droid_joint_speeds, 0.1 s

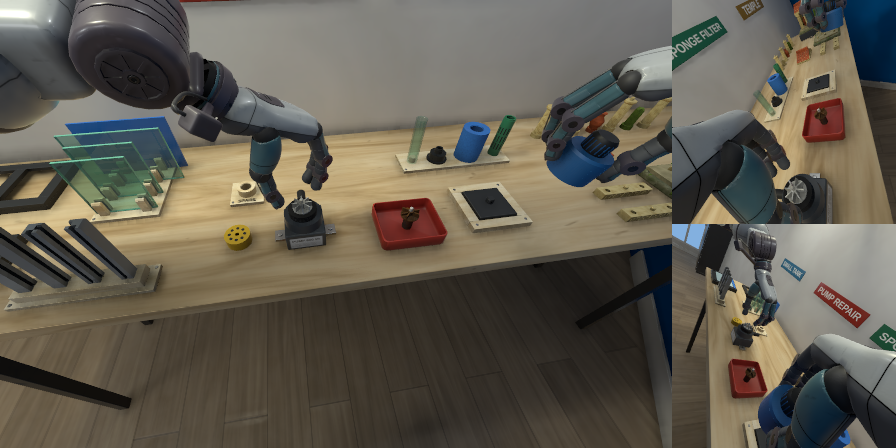R joints 149 86 -100 121 125 -58 -35, 579 -307 1045, 9 19 -98, 40 89 21, 49, tips 21 22 153, 30 93 155, 5 91 155. L joints 146 60 -104 135 81 -52 35, 576 91 971, 0 -3 -100, -70 72 -2, 49, tips 21 -23 154, 30 -92 155, 5 -92 155. Torso joints 320. Camera 246 4 1267, 65 4 -75, 7 -100 0

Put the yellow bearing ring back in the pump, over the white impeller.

[-0.01, -0.01, -0.01, -0.01, 0.00, 0.00, 0.00, 0.71, 0.000, 0.000, 0.000, 0.000, 0.000, 0.000, 0.000, 0.000, 0.000, 0.08, 0.48, -0.03, 0.06, 0.28, -0.08, -0.54, 0.48, 0.000, 0.000, 0.000, 0.000, -0.010, 0.000, 0.000, 0.000, 0.000, 0.001]
